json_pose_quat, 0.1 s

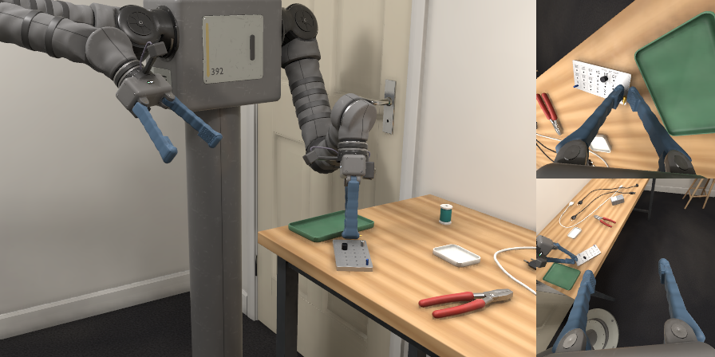R 463 -338 248, 71 30 -64, 40 -92 2, 124. L 537 -2 26, 26 -23 -94, -71 61 -35, 7. Camera 1452 -921 522, -76 58 -28, 61 80 0
{"right": {"position": [0.463, -0.338, 0.248], "rotation": [0.078, -0.887, -0.188, -0.415], "gripper": 0.124}, "left": {"position": [0.537, -0.002, 0.026], "rotation": [0.069, -0.412, 0.894, -0.162], "gripper": 0.007}}

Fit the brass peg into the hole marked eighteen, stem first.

{"right": {"position": [0.479, -0.302, 0.231], "rotation": [0.091, -0.915, -0.139, -0.368], "gripper": 0.115}, "left": {"position": [0.536, 0.001, 0.068], "rotation": [0.024, -0.412, 0.893, -0.180], "gripper": 0.008}}
